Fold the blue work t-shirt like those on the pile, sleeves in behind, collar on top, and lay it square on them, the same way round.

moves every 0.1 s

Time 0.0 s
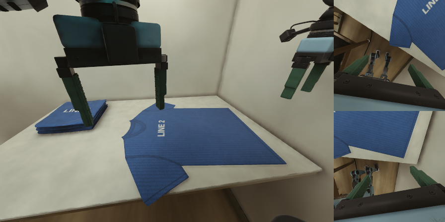C528 R590532330500600501589499546110e623495262 L485530297499600500589500546110e431501248 E473528

hold
E509500
E532500
E565501
E599501
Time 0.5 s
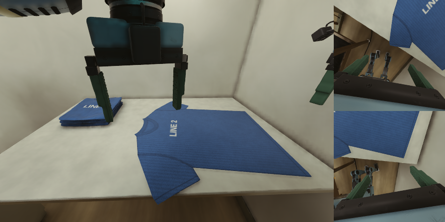C528 R605532315501600500595499531110e627495242 L496530299499600501595500532110e435501258 E482528

E625501
E639501
E639501
E625501
E599501
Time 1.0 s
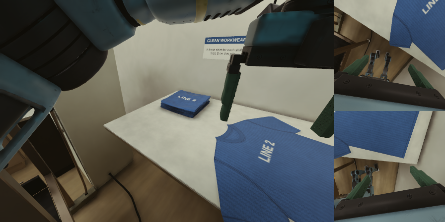C529 R636532235501600500595499468110e610495164 L539530288500600501595500468110e466501292 E519528

E563501
hold
hold
hold
hold
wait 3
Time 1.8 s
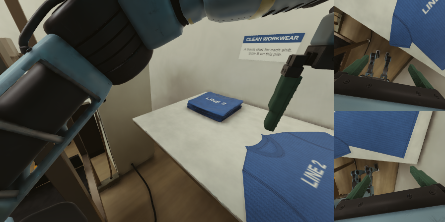C529 R634532205501600500585499448110e593495142 L551530278500600501586500448110e481501298 E532529

E504507
E510518
E513523
E510518
hold
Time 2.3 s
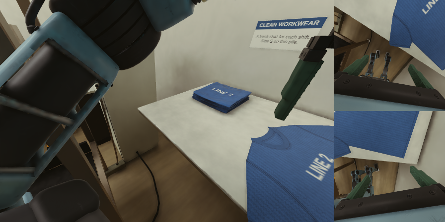C533 R633530199501600500583499444110e589493138 L553528276500600501583500444110e484499299 E534533

hold
hold
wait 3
R500499500 L500499500
R500494499e507503497 L500494500e504502503
R499486499e513502494 L499486499e507501504
